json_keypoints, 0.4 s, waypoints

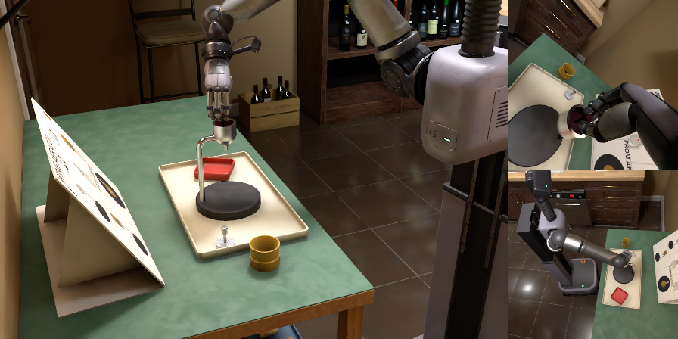R 481 -275 225, 0 0 -100, 51 86 0, 10, tips 12 27 104, 18 49 105, 3 50 105, -11 48 102. Base. Camera 978 755 666, -43 -78 -45, -87 49 -3
{"arm": {"points": [480.8, -274.5, 345.1, 473.1, -288.1, 225.2, 488.5, -262.1, 225.0], "thumb": [12.3, 26.6, 104.1], "index": [17.5, 49.3, 105.3], "middle": [3.2, 49.6, 105.1], "ring": [-11.0, 47.8, 102.4]}, "base": [0.0, 0.0, 0.000]}

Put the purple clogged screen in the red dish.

{"arm": {"points": [481.0, -274.6, 345.0, 474.5, -286.0, 225.1, 487.4, -264.3, 225.0], "thumb": [13.3, 30.6, 103.3], "index": [17.6, 45.9, 104.5], "middle": [3.8, 47.9, 105.1], "ring": [-11.0, 43.7, 102.4]}, "base": [-0.1, 0.1, 0.000]}
